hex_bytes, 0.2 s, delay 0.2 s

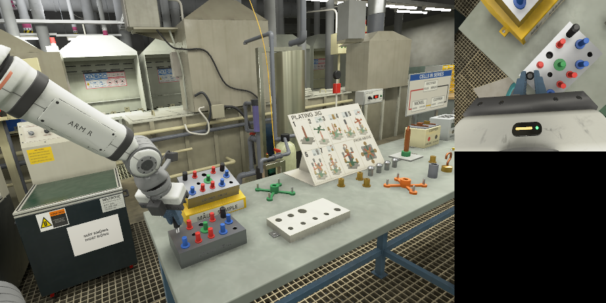R -166 331 592, 10 90 42, 96 1 -26, 15. Base. Camera 415, -2 26 96, 100 9 0

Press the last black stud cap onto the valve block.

7CE7FF859800800800FFB800800800
